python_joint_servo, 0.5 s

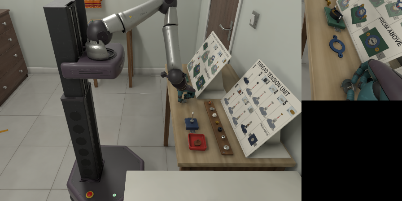R joints -24 72 -36 109 -57 -61 33, 483 40 828, 0 0 -100, 68 73 0, 6, tips 17 32 106, 18 62 108, 6 44 74, -10 41 66, -22 39 59. Torso joints 806. Base. Camera 306 -1030 1563, -1 82 -57, 100 1 1
arm.servo_j([-0.411, 1.265, -0.621, 1.907, -1.003, -1.067, 0.569])
arm.gripper.move(0.006)
arm.move_thumb(0.017, 0.032, 0.106)
arm.move_index(0.018, 0.062, 0.108)
arm.move_middle(0.006, 0.044, 0.074)
arm.move_ring(-0.010, 0.041, 0.066)
arm.move_little(-0.022, 0.039, 0.059)
torso.move(0.806)
base.move(0.000, 0.000, 0.000)

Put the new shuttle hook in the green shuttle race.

arm.servo_j([-0.409, 1.276, -0.615, 1.902, -0.993, -1.067, 0.561])
arm.gripper.move(0.000)
arm.move_thumb(0.017, 0.037, 0.106)
arm.move_index(0.018, 0.057, 0.108)
arm.move_little(-0.021, 0.039, 0.059)
